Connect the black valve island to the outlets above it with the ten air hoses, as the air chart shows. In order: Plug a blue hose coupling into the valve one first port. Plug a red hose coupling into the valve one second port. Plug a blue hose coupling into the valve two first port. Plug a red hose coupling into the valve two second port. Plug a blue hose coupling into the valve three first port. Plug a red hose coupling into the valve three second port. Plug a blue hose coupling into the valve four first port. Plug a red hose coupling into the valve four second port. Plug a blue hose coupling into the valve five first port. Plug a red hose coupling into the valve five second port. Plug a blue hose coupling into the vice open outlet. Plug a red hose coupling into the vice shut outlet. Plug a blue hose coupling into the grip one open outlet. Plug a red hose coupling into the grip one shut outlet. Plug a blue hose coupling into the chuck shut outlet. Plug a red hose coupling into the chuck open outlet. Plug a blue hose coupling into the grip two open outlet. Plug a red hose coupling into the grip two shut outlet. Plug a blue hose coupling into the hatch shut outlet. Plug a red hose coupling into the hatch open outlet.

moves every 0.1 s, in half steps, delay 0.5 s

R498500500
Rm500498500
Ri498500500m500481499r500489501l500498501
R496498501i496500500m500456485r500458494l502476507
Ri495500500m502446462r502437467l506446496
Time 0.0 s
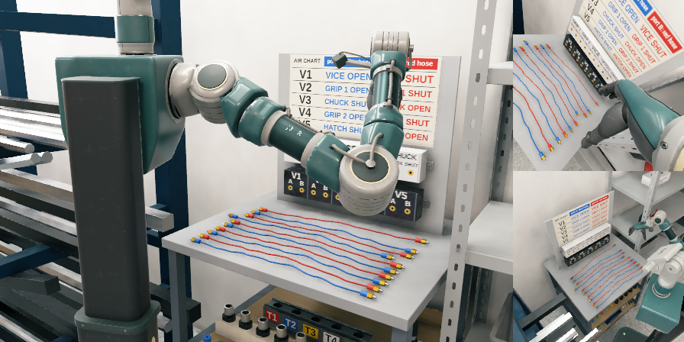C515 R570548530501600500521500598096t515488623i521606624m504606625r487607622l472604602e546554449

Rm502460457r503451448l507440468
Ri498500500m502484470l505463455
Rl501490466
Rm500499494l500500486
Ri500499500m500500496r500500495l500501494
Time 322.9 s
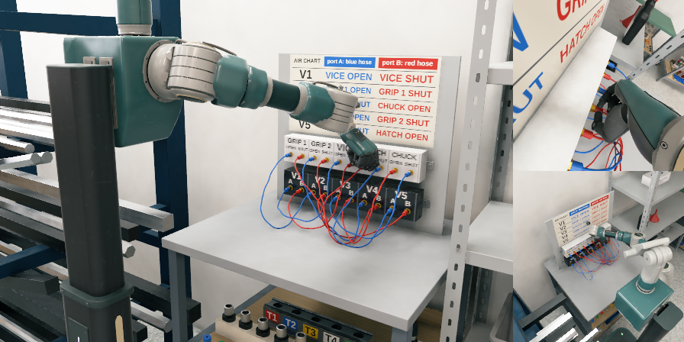C515 R581591607503596527577514438000t517536606i519556608m506545563r490543556l478541551e544535529

hold
hold
hold
R499496510
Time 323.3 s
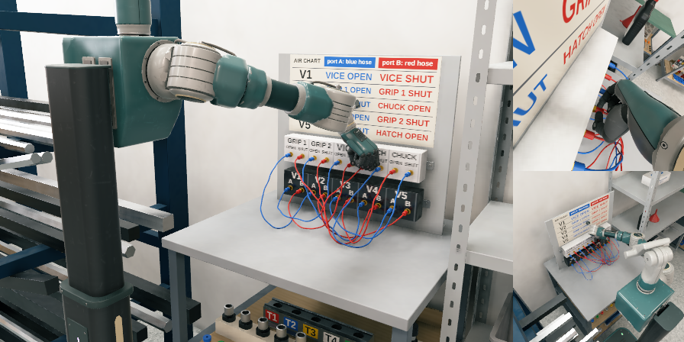C515 R582591608503596526577514437000t515536606i519556609m506545563r490543556l478541551e543535531

Rt505517490i504482488
R496496507500498500500t501506497i501493497
R493496502t500499500i500500501
R492498500t500498500i500501500
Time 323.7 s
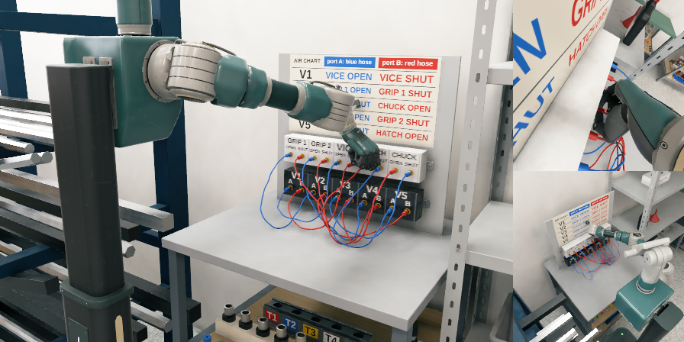C515 R582591609504596526577514437000t514536606i519556609m506545563r490543556l478541551e542535532

R488500497t500498500i500501499
R487500495t500497500i500501499
R487498493t501494500i500505498m500499502r500499501l500499501
R490498491t502494501i499507498m500499506r500497503l501498503
R492496492t502497501i499507498m500498507r500498506l501498505
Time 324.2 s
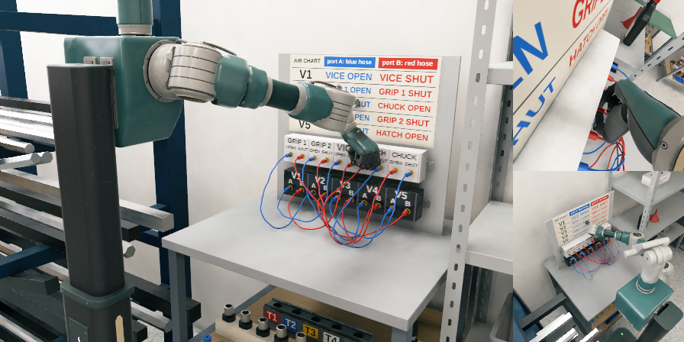C515 R583591610504596526577514438001t514536606i518558610m506545563r490543556l478541551e542535532

R491482485t502498501m500499507e509488490
R486464476m500500505r500500503
R479448460t501500500i500499500m500501504r500500502l500500502
R476442442i500498501r500500502
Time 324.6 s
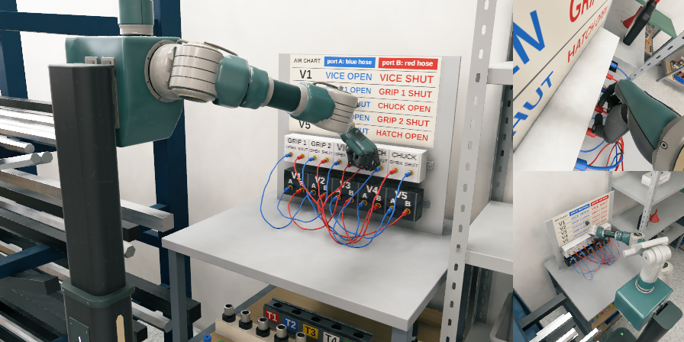C515 R581591609503596526577514438008t515531605i518562608m506544564r490542556l478541551e543535530

R478440426i500498501r500500502l500500502
R479446414r500500502l500500502
R481456406i500499500r500500502e522478413
R484464403
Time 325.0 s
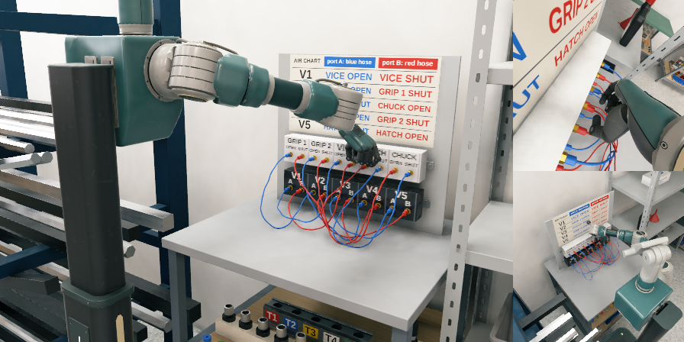C515 R579586605504596526577514438013t517528607i517568607m506543572r490540562l479539556e545533526

R486470400
R489476398499500504500
R489482396
R492486395
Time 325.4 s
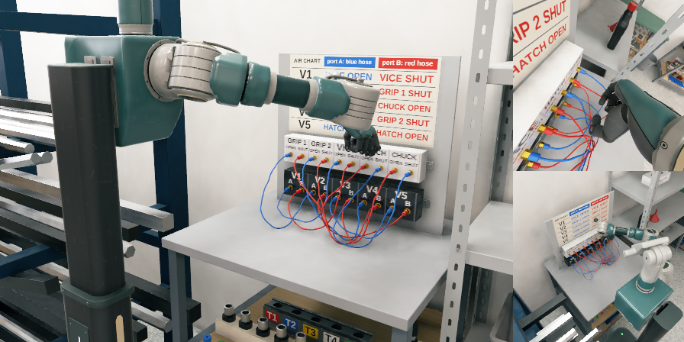C515 R575574588504596527577514438011t517529606i517566608m506544574r490540565l478539559e551530511

R493490399
R493492405
R495494422
R494496441
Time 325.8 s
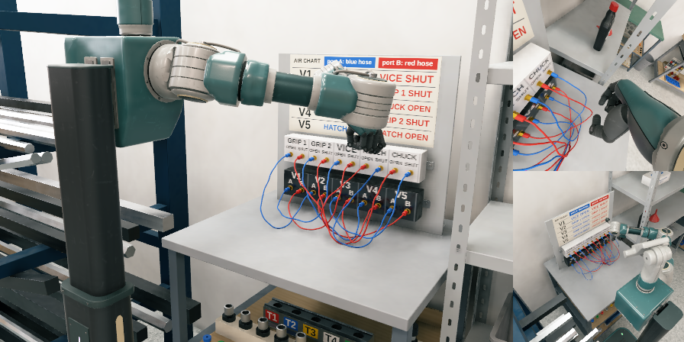C515 R573568566503596527577515438011t517529606i517566608m506544574r490540566l478539559e553525490

R496500468
hold
hold
hold
